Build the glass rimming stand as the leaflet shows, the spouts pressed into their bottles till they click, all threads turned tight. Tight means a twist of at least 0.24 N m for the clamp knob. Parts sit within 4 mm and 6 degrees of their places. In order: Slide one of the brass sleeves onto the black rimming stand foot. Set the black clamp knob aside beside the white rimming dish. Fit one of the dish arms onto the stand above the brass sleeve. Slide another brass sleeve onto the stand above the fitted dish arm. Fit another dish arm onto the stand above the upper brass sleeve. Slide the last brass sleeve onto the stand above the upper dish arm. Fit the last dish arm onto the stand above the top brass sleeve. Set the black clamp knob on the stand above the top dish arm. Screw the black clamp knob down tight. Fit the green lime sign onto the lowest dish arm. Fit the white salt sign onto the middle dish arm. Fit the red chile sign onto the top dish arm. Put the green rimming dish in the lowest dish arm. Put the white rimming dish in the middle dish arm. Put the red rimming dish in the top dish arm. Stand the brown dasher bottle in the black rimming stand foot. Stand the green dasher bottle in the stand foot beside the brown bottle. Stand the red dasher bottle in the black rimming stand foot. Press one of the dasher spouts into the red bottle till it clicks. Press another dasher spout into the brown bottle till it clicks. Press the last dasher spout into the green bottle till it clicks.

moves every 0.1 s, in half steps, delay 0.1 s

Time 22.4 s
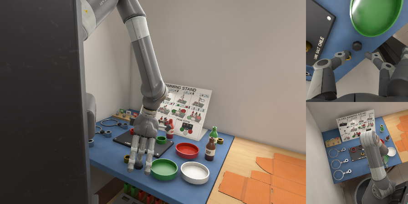C516 R490604423482598499505500400044t500465676i530624657m500533678r470624657e464446441

hold
R500512500
R501526498
R501534498
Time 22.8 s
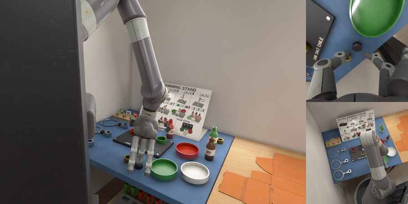C516 R490607422482598499505500400044t500465676i530624657m500533678r470625657e466449442

R500536500
R498532499e525522505
R500522500t500504500m500495500
R502512501t500505500
